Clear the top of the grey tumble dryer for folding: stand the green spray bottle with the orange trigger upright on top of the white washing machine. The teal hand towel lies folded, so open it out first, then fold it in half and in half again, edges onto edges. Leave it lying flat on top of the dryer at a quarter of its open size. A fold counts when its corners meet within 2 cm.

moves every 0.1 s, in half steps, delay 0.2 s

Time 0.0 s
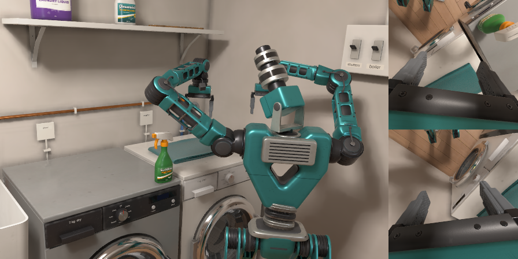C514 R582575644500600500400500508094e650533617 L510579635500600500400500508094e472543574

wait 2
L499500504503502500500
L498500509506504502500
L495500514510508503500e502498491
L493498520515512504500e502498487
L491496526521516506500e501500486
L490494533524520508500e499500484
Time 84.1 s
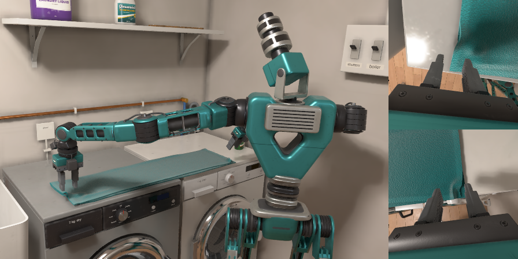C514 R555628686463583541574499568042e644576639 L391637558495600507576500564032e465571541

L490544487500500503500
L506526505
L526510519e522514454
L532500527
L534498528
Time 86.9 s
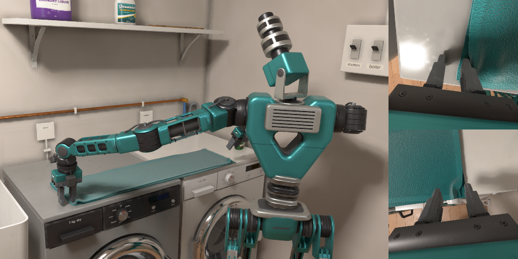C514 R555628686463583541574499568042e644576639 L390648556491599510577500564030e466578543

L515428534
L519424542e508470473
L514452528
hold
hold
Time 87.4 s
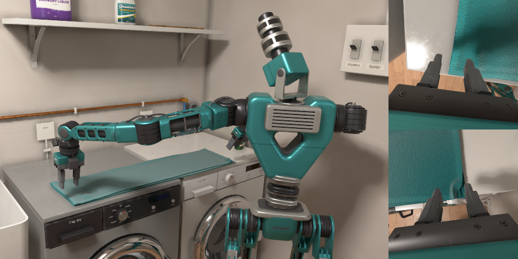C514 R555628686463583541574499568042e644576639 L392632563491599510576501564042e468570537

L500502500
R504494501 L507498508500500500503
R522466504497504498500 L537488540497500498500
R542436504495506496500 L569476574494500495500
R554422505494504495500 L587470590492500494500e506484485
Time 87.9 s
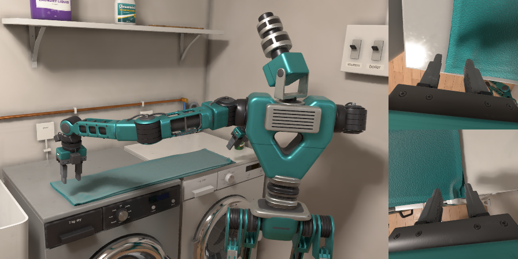C514 R555628686463583541574499568042e645576640 L393630564491599510576501565045e468570536

R556424505494502495500 L591472593493500492500e500488497
R559428504494502495500 L591482593495500494500e498494503
R562430504495502496500 L592490594496500495500e492494511
R564430505495500496500e545458496 L595494593e488500519
R558436506495500496500 L595498593e485504526
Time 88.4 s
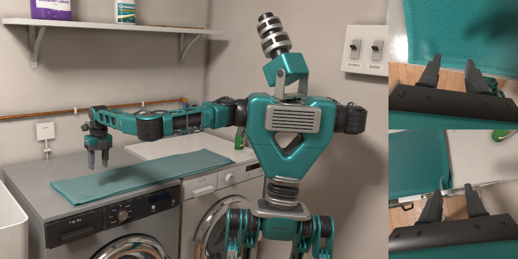C514 R569609688468587538576500565042e655565641 L415623587496600503576501564045e470566533

R535458503 L595500593500500497500e480500537
L593504592e475496546
L593502592e474498555
L593502592
L593500592500500497500
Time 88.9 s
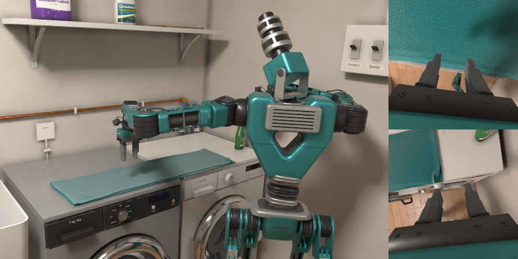C514 R580596688469588536576500565042e664558639 L441623613497600502576501564045e465565541

R500500500 L595502591
L595502591
L595500591498500499500
L593500592
L593500592
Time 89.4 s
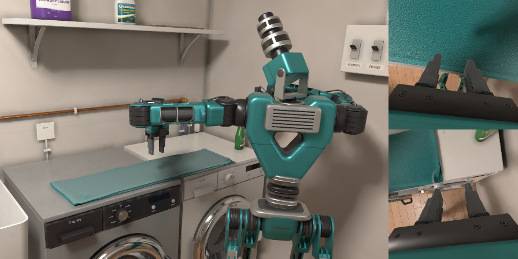C514 R580596688469588536576500564042e664558639 L467623638498600501577501564045e458562564

L595500591500500497500
L593500592e529486622
L593502592e543484619
L595502591e551488615
L592500591500500500500e560492607
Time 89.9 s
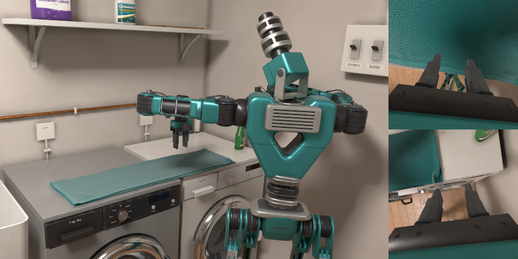C514 R580596688470588536576500564042e664558639 L493623663499600500577501564045e461559598

L593504589500500497500e571494603
L588514583
L579526574
L573536567
L568542563
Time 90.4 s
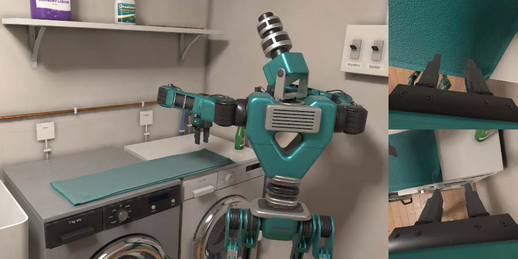C514 R580596688470588536576500564042e664558639 L518625687500600499576501565045e478557627

L566544562
L561542558
L538526536
hold
hold
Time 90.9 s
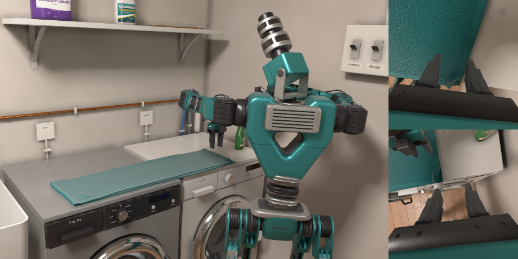C514 R580596688470588536576500564042e664558639 L537635704500600499576501565045e501564643

L497500500500500500500
hold
R502500501
hold
hold
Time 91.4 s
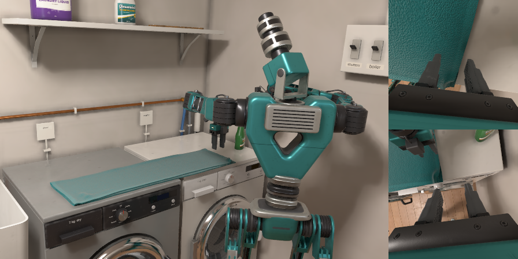C514 R580596688469588536576500564042e664558639 L539636706500600499576501565045e504565644

R500500500 L496534499502500501500
L492562501
L494560501
L499538502
L500520500
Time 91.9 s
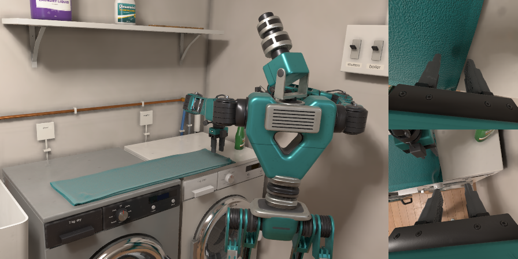C514 R580596688469588536576500564042e664558639 L538643706500600499576501565045e504568644

L500506500
L500504500500498500500
hold
hold
L500504500500500500490
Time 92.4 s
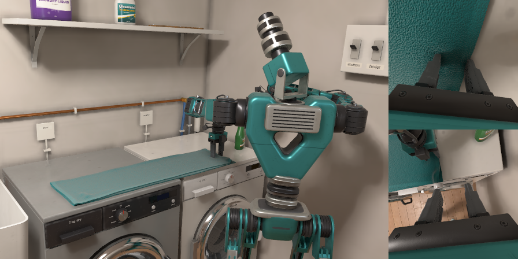C514 R580596688469588536576500564042e664558639 L538648706500600500576500565045e506570644

L500504500500500500490
L500504500500500500490
L501504498500500500490
L501504498500500500490
L500504500500502500490
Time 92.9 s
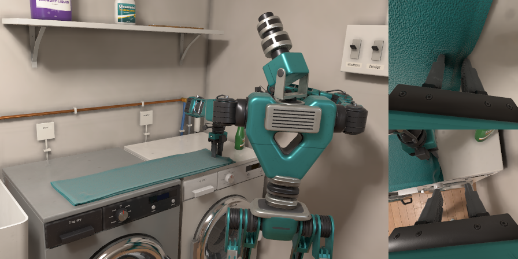C514 R580596688469588536576500564042e664558639 L538648706500600500576500565033e506570644

L500504500500502500490
L501504498500500500491
L501506498498500499493
L500506500498500499495
L500506500500500500495
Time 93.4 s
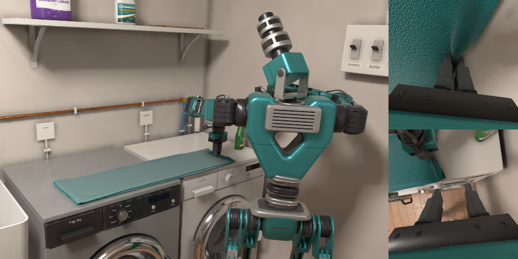C514 R580596688469588536576500564042e664558639 L538648706499600500576500565010e505570644

hold
hold
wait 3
L500504497
hold
hold
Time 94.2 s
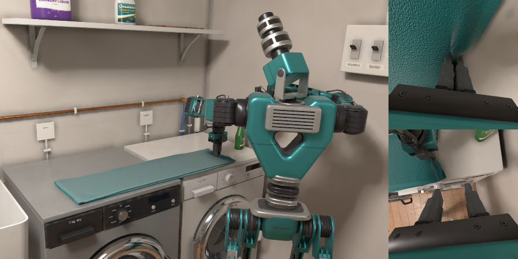C514 R580596688469588536576500564042e664558639 L538648706500600500576500565008e506570644

L500504500
L500502500
L498486496
L496470495
L495458496
L495458496
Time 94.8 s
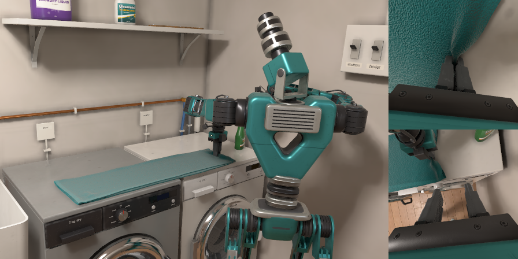C514 R580596689469588536576500564042e664558639 L537646706500600500576500565008e505570644

L497474498
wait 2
L500500500
hold
L490486493
L469452474
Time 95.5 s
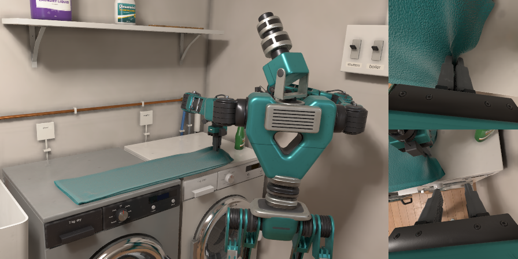C514 R580596688469588536576500564042e664558639 L537639705500600500576500565008e502566643

L449424457500500503500
L438418446e426450452
L429424442500500503500
L417434433502500504500
L407440423502500504500
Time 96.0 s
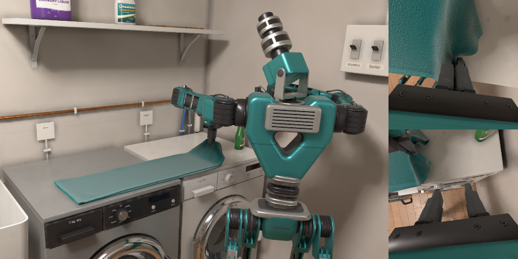C514 R580596688469588536576500564042e664558639 L527625697498600501576500565008e489558636

L401444419502500504500
L399448418503500502500
L398448419503500502500
L398448419502500504500
L398448419502500504500
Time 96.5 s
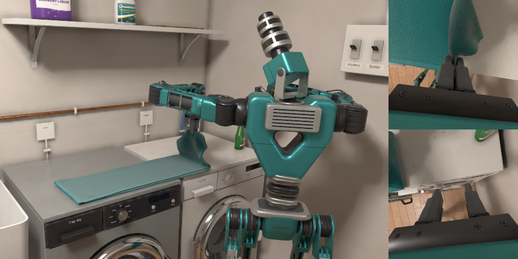C514 R580596688469588536576500564042e664558639 L502609677496600505576500565008e467553611

L397450418502500504500
L395452417
L395452417502500501500e493534412
L395454417e499540424
L395456417e502532434
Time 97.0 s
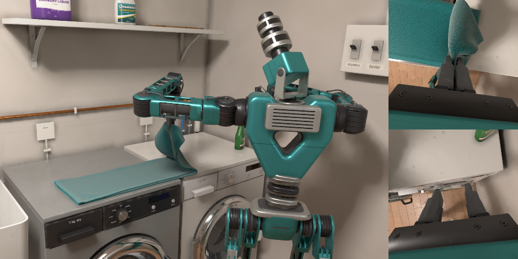C514 R580596688469588536576500564042e664558639 L475595655494599508576500565008e458559582

L397456418e504510438
L396458415e505490444
L395464417496500502500e506478445
L398480419495500504500
L403504423494498505500
